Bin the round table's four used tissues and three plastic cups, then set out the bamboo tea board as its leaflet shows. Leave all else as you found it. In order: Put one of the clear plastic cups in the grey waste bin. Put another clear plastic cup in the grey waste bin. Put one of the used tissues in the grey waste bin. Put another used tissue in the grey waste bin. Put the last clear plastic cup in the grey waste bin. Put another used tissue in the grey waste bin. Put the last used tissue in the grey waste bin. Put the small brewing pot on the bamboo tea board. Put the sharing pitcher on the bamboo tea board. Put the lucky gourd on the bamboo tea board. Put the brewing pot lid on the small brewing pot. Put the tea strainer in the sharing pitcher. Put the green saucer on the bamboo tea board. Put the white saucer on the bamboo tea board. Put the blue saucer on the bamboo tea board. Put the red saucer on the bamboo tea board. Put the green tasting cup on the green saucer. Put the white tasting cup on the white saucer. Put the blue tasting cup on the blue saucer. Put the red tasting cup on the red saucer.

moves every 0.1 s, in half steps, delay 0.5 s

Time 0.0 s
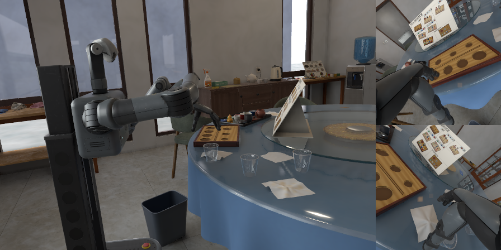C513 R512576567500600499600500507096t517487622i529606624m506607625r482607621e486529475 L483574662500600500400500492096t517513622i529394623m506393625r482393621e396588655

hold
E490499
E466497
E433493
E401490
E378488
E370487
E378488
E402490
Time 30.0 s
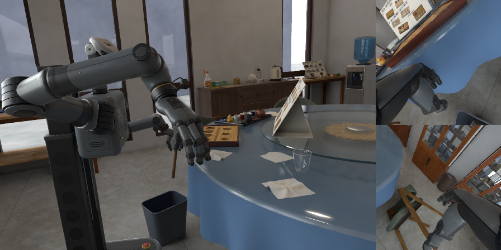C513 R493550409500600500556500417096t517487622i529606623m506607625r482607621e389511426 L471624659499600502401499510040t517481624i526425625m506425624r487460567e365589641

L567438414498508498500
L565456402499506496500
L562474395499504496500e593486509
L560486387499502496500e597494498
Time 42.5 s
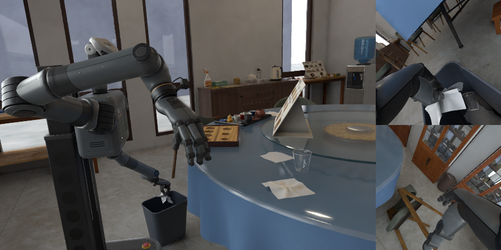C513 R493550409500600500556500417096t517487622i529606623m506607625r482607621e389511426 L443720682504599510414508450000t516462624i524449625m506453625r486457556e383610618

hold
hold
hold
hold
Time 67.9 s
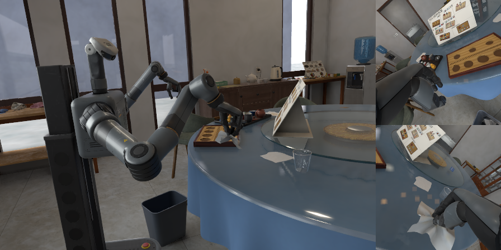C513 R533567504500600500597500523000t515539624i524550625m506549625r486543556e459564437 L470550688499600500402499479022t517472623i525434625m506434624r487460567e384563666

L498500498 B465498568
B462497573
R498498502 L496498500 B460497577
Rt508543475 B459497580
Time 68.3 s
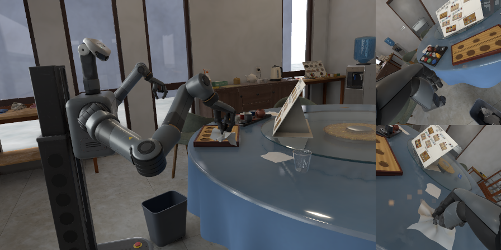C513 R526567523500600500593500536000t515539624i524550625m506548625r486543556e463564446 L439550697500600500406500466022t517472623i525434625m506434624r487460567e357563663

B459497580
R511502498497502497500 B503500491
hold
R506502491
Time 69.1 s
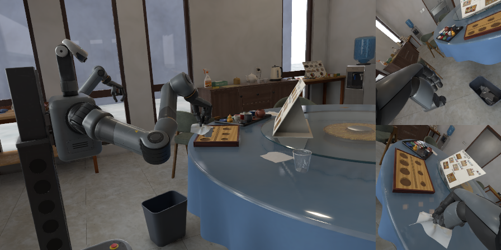C513 R510567553501600498582500557000t516540624i524549624m506549625r486543556e466564464 L381551701500600499417499444022t517472623i525434625m506434624r487460567e309564647

hold
hold
hold
hold
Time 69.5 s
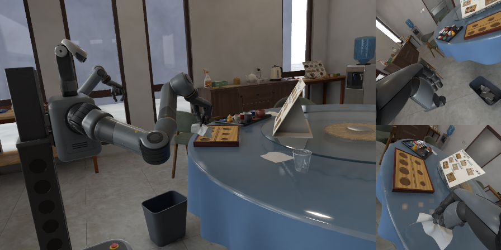C513 R509566553501600498582500558000t516540624i524549624m506549625r486543556e466563464 L379550701500600500417500444022t517472623i525434625m506434624r487460567e309563648

hold
hold
hold
hold
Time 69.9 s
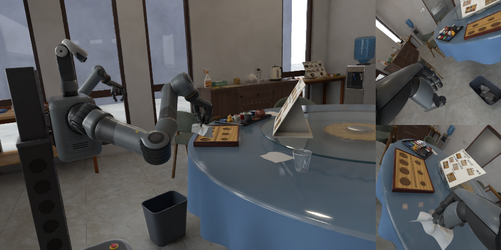C513 R509566553501600498582500558000t516540624i524549624m506549625r486543556e466563464 L379550701500600500417500444022t517472623i525434625m506434624r487460567e308563647

hold
hold
hold
hold
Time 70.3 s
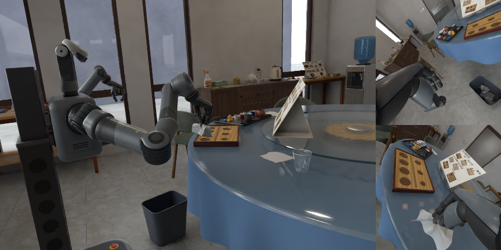C513 R509566553501600499582500558000t516540624i524549624m506549625r486543556e466563464 L379550701500600500417500444022t517472623i525434625m506434624r487460567e308563647

hold
hold
hold
hold
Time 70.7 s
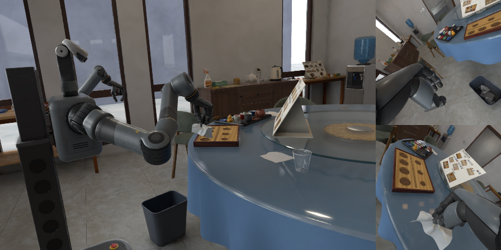C513 R509566553501600498582500558000t516540624i524549624m506549625r486543556e466563464 L379550701500600500417500444022t517472623i525434625m506434624r487460567e308563647

hold
hold
hold
hold
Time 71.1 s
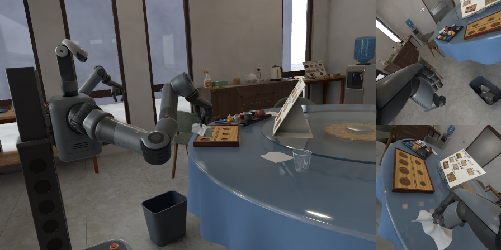C513 R509566553501600499582500558000t516540624i524549624m506549625r486543556e466563464 L379550701500600500417500444022t517472623i525434625m506434624r487460567e309563647

hold
hold
hold
hold
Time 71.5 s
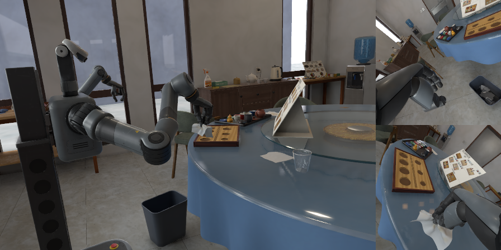C513 R509566553501600498582500558000t516540624i524549624m506549625r486543556e466563464 L379550701500600500417500444022t517472623i525434625m506434624r487460567e309563647

hold
hold
hold
hold
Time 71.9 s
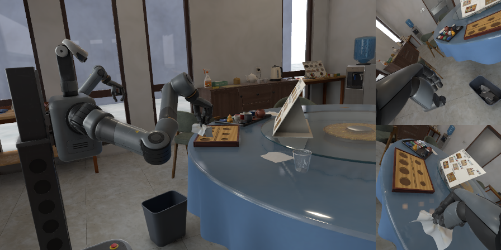C513 R509566553501600498582500558000t516540624i524549624m506549625r486543556e466563464 L379550701500600500417500444022t517472623i525434625m506434624r487460567e308563647

hold
hold
hold
hold
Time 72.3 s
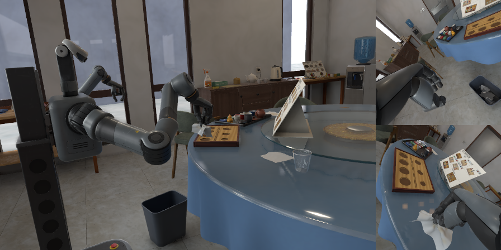C513 R509566553501600498582500558000t516540624i524549624m506549625r486543556e466563464 L379550701500600500417500444022t517472623i525434625m506434624r487460567e308563647

hold
hold
hold
hold
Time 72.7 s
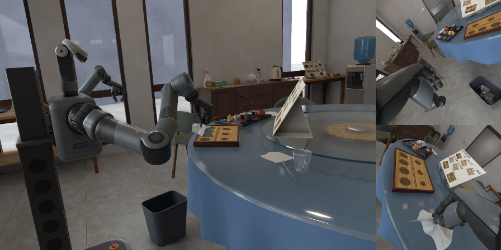C513 R509566553501600498582500558000t516540624i524549624m506549625r486543556e466563464 L379550701500600500417500444022t517472623i525434625m506434624r487460567e308563647

hold
hold
hold
hold
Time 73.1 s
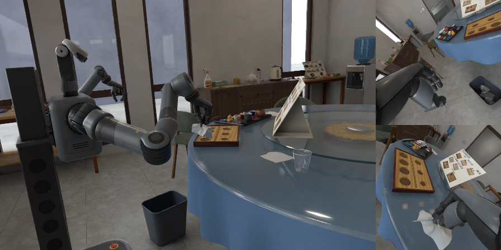C513 R509566553501600498582500558000t516540624i524549624m506549625r486543556e466563464 L379550701500600500417500444022t517472623i525434625m506434624r487460567e308563647

hold
B502500506
B506500517
B511500530
R501502504 L500502502 B515501542
B519501552
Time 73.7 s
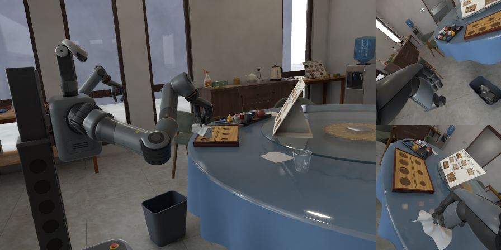C513 R509566553501600498582500558000t516540624i524549624m506549625r486543556e466563464 L379550701500600500417500444022t517472623i525434625m506434624r487460567e308563647

R499500504 L497500501 B522501560
L497500501 B524502566
B526502572
L497500501 B528502575
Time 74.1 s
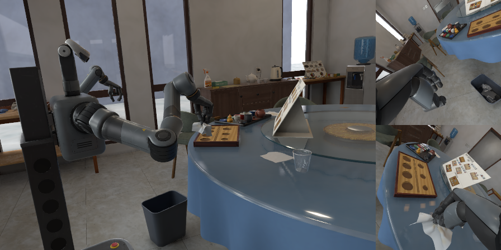C513 R511566567501600499577500564000t516540624i524549624m506549625r486543556e475564475 L369550703500600500422500437022t517472623i525434625m506434624r487460567e303563645

B528502577
R499500502 B528502578
L498500499 B528502576
B527502571
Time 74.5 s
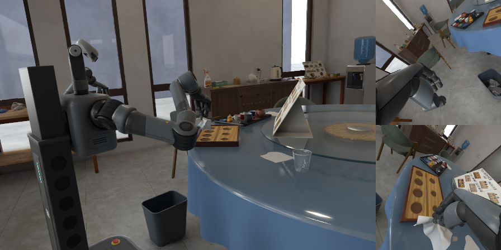C513 R510566597501600499565500576000t516541624i524549624m506549625r486543556e489563496 L348550707500600500434500425022t517472623i525434625m506434624r487460567e295563640

B524502564
B521502557
R500498497 B518501549
L502500499 B514501538
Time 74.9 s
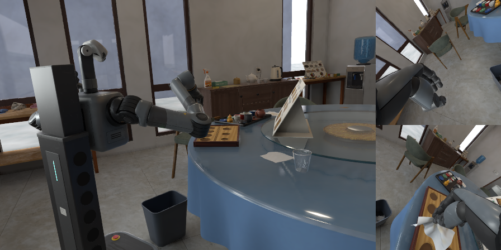C513 R499566642501600499543500590000t515541624i524549624m506549625r486543556e507563544 L314550706500600500456500410022t517472623i525434625m506434624r487460567e279563625

R503500498 B511501528
R503500498 L503498500 B506501517
R502498496 L503498501
R502498496
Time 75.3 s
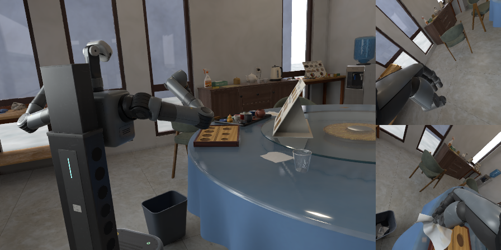C513 R486566671502600499526500597000t515542624i524549624m506549625r486543556e510563575 L291550700500600500473500404022t517472623i525434625m506434624r487460567e272563614

hold
hold
hold
hold
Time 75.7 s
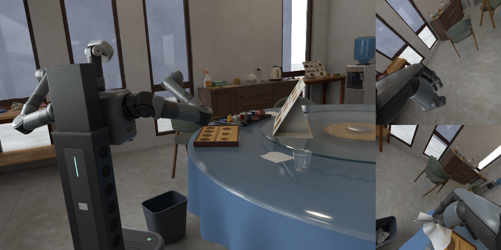C513 R481566679502600499520500598000t515542624i524549624m506549625r486543556e511563585 L285550698500600500478500402022t517472623i525434625m506434624r487460567e270563611

hold
hold
E496501
E476506
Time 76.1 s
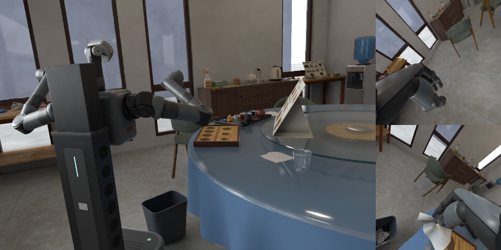C513 R481566679502600499521500598000t515542624i524549624m506549625r486543556e511563584 L285550698500600500478500402022t517472623i525434625m506434624r487460567e270563611

E446514
E415522
E397527
R501500499 L501500501 E397527
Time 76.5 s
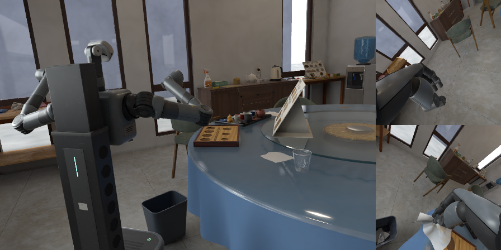C513 R481566679502600500521500598000t515542624i524549624m506549625r486543556e511563584 L285550698500600500478500402022t517472623i525434625m506434624r487460567e270563611

E418522
E450513
hold
hold
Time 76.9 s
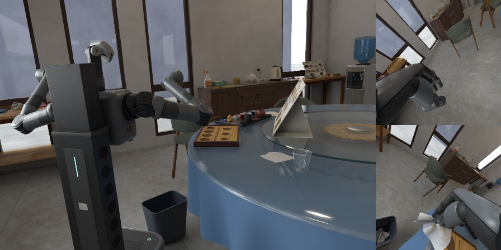C513 R481566679502600500521500598000t515542624i524549624m506549625r486543556e511563584 L285550698500600500478500402022t517472623i525434625m506434624r487460567e270563611

hold
hold
hold
hold
